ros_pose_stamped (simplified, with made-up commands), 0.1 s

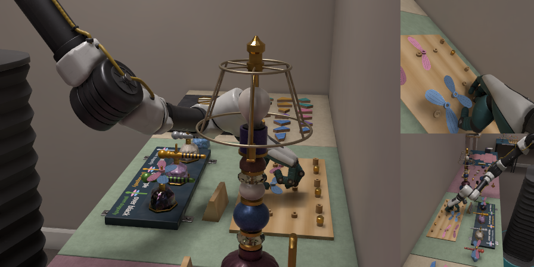R 359 -600 18, 0 0 -100, 52 -85 0, 20, tips 17 23 106, 17 71 107, 7 43 74, -10 41 67, -22 39 60. Base. Camera -776 -941 526, 86 40 -30, 42 -91 0
pose: {position: {x: 0.3587, y: -0.6004, z: 0.0180}, orientation: {x: 0.963, y: 0.271, z: -0.002, w: 0.000}}
gripper: {position: 0.0196}
thumb: {thumb_x: 0.0168, thumb_y: 0.0227, thumb_z: 0.1061}
index: {index_x: 0.0167, index_y: 0.0713, index_z: 0.1073}
middle: {middle_x: 0.0065, middle_y: 0.0433, middle_z: 0.0738}
ring: {ring_x: -0.0103, ring_y: 0.0405, ring_z: 0.0665}
little: {little_x: -0.0218, little_y: 0.0387, little_z: 0.0599}
base: {forward: 0.0000, left: 0.0000, turn_left: 0.000}

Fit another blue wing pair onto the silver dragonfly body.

pose: {position: {x: 0.3582, y: -0.6002, z: 0.0115}, orientation: {x: 0.963, y: 0.271, z: -0.002, w: 0.001}}
gripper: {position: 0.0201}
thumb: {thumb_x: 0.0168, thumb_y: 0.0225, thumb_z: 0.1061}
index: {index_x: 0.0163, index_y: 0.0713, index_z: 0.1072}
middle: {middle_x: 0.0065, middle_y: 0.0437, middle_z: 0.0732}
little: {little_x: -0.0215, little_y: 0.0386, little_z: 0.0599}
base: {forward: -0.0001, left: 0.0002, turn_left: 0.000}
